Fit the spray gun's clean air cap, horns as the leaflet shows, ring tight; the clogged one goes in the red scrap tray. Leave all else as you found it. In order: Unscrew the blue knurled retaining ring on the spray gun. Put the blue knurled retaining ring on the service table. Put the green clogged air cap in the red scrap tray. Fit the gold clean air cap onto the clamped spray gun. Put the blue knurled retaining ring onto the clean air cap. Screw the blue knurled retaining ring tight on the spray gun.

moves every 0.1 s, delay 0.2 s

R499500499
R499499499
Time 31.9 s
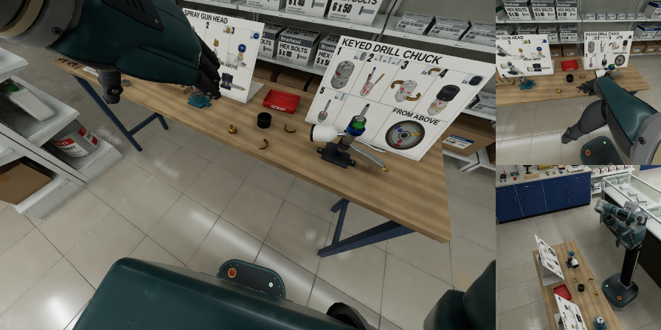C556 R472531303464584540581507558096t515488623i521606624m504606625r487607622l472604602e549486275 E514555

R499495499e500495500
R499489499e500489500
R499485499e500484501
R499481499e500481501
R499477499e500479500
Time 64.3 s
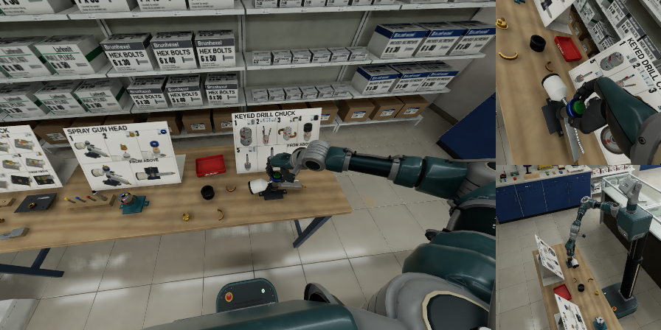C552 R530642346501600499423501564037t516521624i524573625m506574625r490542556l478541551e611566286 E492552

R498500500500468500500i499487497
R498500500500466501500t501530491
R498500500500463501500t500531490i498486497m500486496e486507517
R498500500500456501500t500533489m500485495
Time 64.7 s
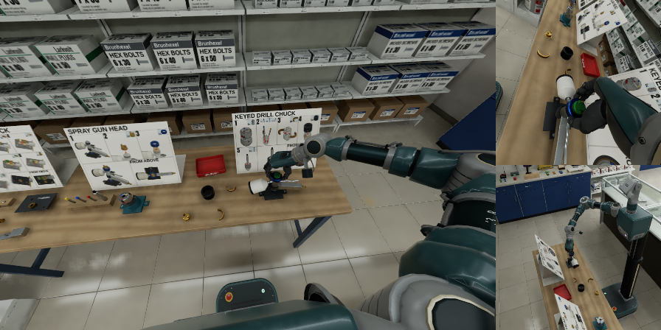C552 R530642346501600500404501529038t516520624i524573625m506574625r490543556l478542551e609565290 E492552

R498500500500448500500t500534489i498485496m500484495
R498500499499445500500t500535488i498484496e466508531
R497500499499445500500m500483494
R497500499499444500500t500534488e459502531
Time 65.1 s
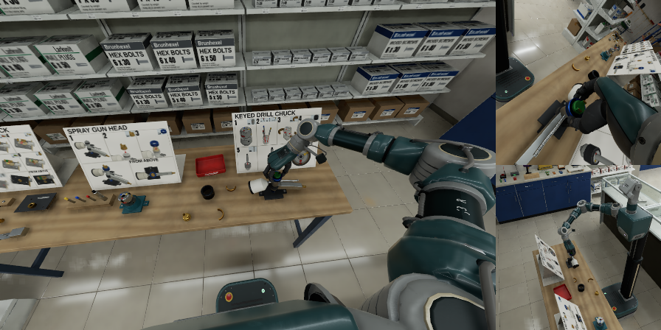C552 R530642346500600501411501455037t517521624i524573625m506574625r490543556l478542551e600568299 E492552

R497500499500445500500t500534489
R497500499500449500500
R497500498499456499500e470497517
R498500499499466499500t499532489m499484495
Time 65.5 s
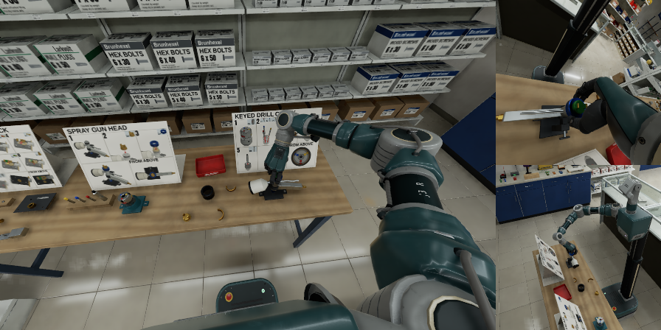C552 R530641346499600501463501407037t517521624i524573625m507574625r490543556l478542551e584569311 E492552

R498500498500475499500
R497500498500487499500t499531490i498485496
R497500498
Rt500530491m500484495
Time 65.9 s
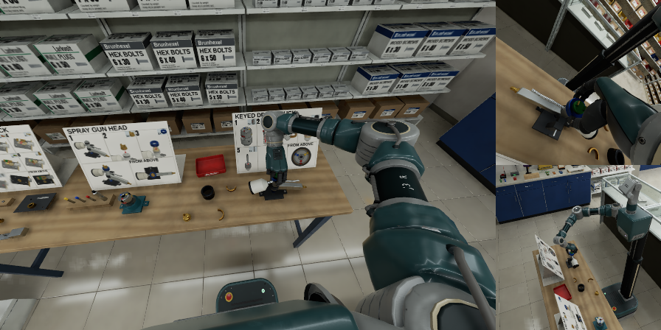C552 R530641346499600501515501401037t516521624i524573625m506574625r490543556l478542551e576568315 E492552

hold
R499499499500500500500t500531490
hold
hold
hold
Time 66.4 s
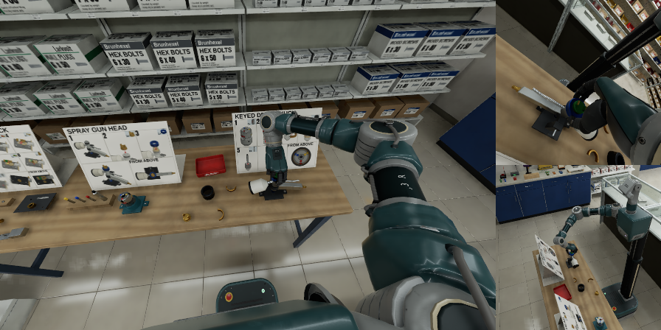C552 R530641346499600500518500402037t515521624i524573625m506575626r490543556l478542551e575568315 E492552

R497500498t501525493i498488497m500486496
Rt500510498i499495499m500495499
R496500498500501499500t500499500i500501500m500501500
R497500498500503499500t500499500i500501500
R497500498500509500500t500498500i500501500m500501500
R498500498500517500500t499498500i500501500m500502500
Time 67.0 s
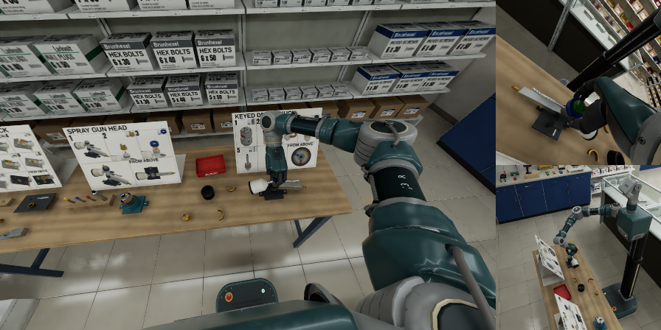C552 R530641346500600500517500401041t515520624i525575625m506576626r490543556l478542551e575568315 E492552

R499500498500529500500t500494500i500504500m500505500r500499501l500500501
R500500498500540499500t500493500i499507500m500505500r500498504l501498503e522502488
R500499498500548500500i499506500r500499503l501497504
R500499498500553500500t500498500i499501500m500501499r500498506l500499504
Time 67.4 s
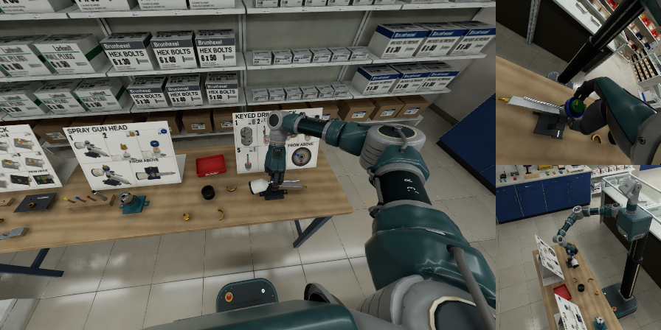C553 R530642346500600500483500401049t515516624i525579625m506580626r490543557l478542552e580569313 E492552

R500499497500555500500r500500504l500500503e538499472
R499499498500555500500r500500504l500500503
R498499498500555500500r500500502e536493467
R498499498500554501500r500500502l500500502
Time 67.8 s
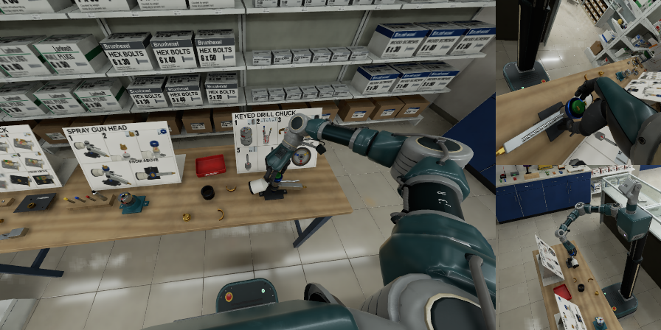C553 R530642346501600500418501443054t515512624i524582625m506582625r490541563l478540556e594570304 E492552

R499499498501546501500l501500501e524488475
R499500498501538500500r500500502l501500501
R498499499501535500500r500499501
R498499498500532500500l500499501
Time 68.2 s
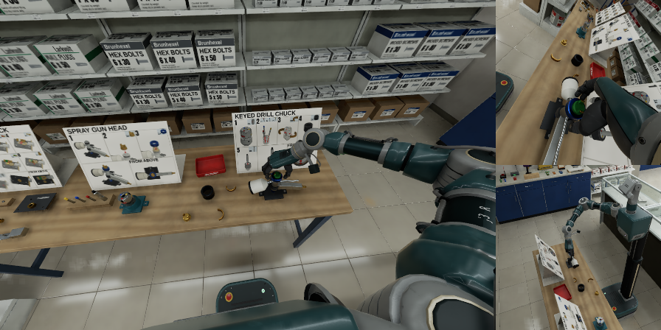C552 R530642346501600500401501514054t515512624i524581625m506582625r490541565l478540559e607565292 E492552

R498499497500530500500
R498499497500529500500e506504491
R498499498500529500500e505515490
R499500498500533500500e502523491
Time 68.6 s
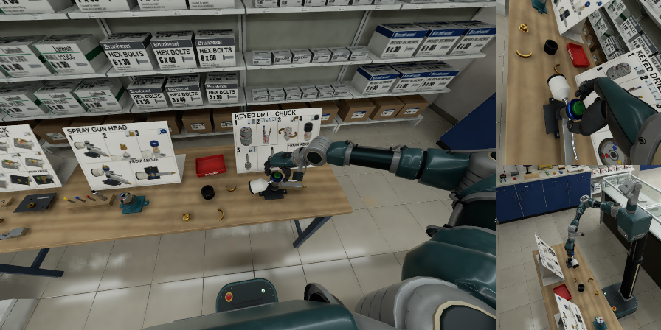C552 R530641346501600500418501558054t515512624i524581625m506582625r490540566l478539560e611562288 E492552

R499500499500538500500e499529493
R499499500501542499500
R499500501501547499500
R499499501501551499500
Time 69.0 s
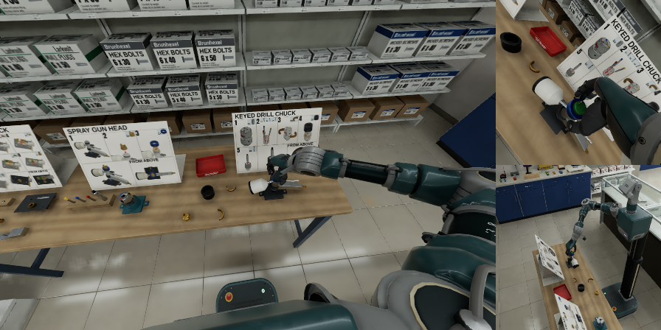C552 R530642346500600499458501591054t515512624i524581625m506582625r490540566l478539560e611571284 E492552

R499500500500550499500
R499500499500544499500e471519524
R499500498500533499500
R499499498500522499500e483505514
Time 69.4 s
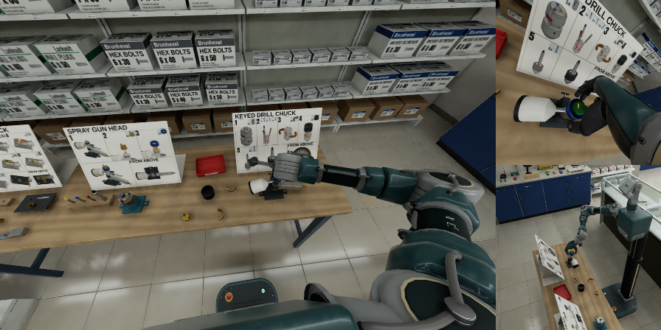C552 R530641346499600500522500598054t515512624i524581625m506582625r490540566l478539560e602582292 E492552

R499500498499511499500
hold
hold
R500499499500500499500
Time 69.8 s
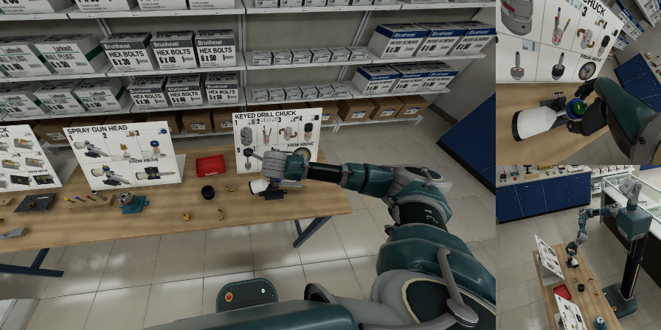C552 R530642346499600500555500584054t515512624i524581625m506582625r490540566l478539560e595585297 E492552

hold
Rt500504500i500496500m500497500
Rt500510500i500490500m500491500
R499500499500499500500t500504500i500496500m500495500
R499500499500498500500t501513498i499494499m500494499r500500499l501500499
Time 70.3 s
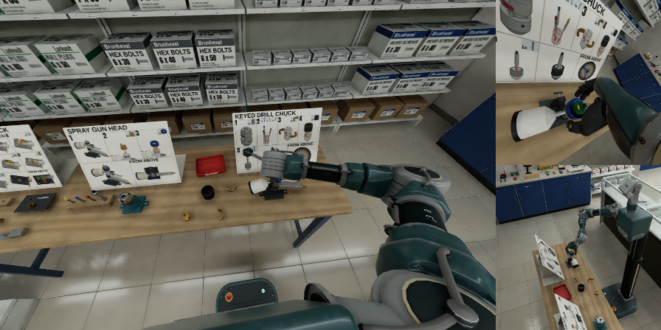C552 R530641346500600500555500584054t515512624i524581625m506582625r490540566l478539560e595585298 E492552

Rt502527493i499488497m499488496r500500497l501500497
R499499499500499500500t504541485i498480495m499481494
R499499499500496500500m499481494r500500497l501500497
R499499499500490500500t504541484i498478494m500479493r500500497l501501497
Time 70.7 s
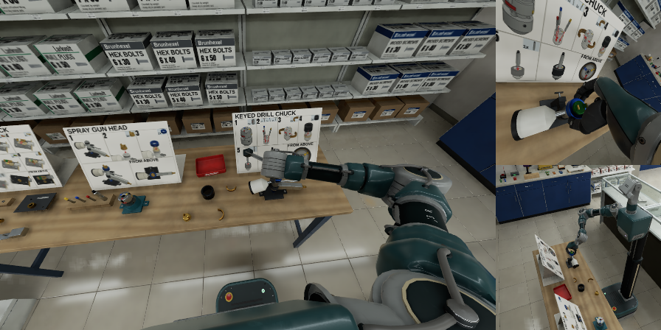C552 R530642346500600500553500585039t515520624i523574625m506575625r490540565l479539558e595585298 E492552

R499499499500482500500
R499499499500470501500r500500497l500500498
R499499499500458501500t504540485i497481495m500481494l500500498
R499499498501451500500t504538486i497482495m500483494r500501497l500500498e530475474
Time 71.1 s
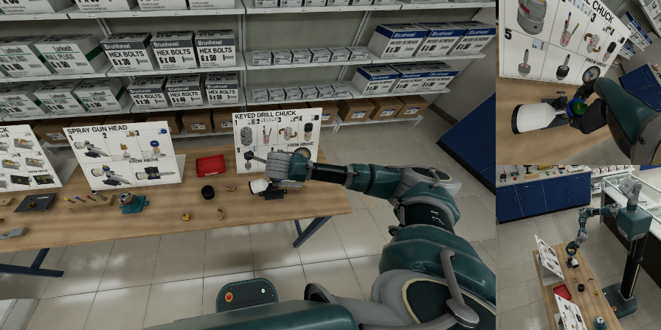C552 R530642346500600500540500592037t515521624i524572625m506574625r490540561l479540555e598584295 E492552

R498499498501449500500t503535488i498484496m500484495l500501498
R498500499500453501500t503532489i498485496m500485495e517473486
R498500498500458502500t503531490i498486497m500486496r499501499l500501499e509470496
R498500499500462501500t503530491l500501499e504473502
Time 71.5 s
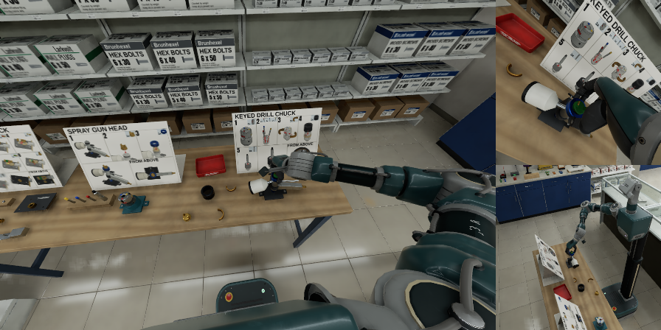C552 R530642346501600500482501598037t515521624i524573625m506574625r490540558l479540553e609575286 E492552

R498500499500467501500r500501499
R498500499500470501500e498486506
R499500500500471500500
R499500500500470500500r499501499
